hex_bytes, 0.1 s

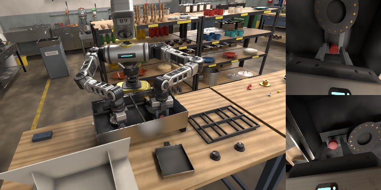R -149 589 694, 0 100 0, -36 0 93, 42. L 67 588 767, 0 100 0, 99 0 16, 42. Base. Camera 689, -3 50 87, 100 6 0

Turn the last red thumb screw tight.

8008008007FF7FE55D9DD8008008007FE80155D9DB800800800
